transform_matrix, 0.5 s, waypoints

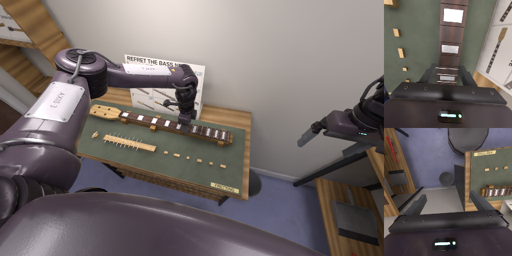R 420 -293 304, 0 0 -100, 0 100 0, 110. L 543 161 81, 0 0 -100, 100 1 0, 59. Base. Head 16 54. Camera 127 18 680, 56 16 -82, 27 -96 0
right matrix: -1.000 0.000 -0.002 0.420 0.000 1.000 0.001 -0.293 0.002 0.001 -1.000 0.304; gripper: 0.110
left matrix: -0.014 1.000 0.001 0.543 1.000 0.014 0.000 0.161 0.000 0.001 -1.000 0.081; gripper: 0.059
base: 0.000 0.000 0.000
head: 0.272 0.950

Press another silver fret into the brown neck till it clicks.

left matrix: -0.013 1.000 0.002 0.544 1.000 0.013 -0.001 0.164 -0.001 0.002 -1.000 0.076; gripper: 0.049
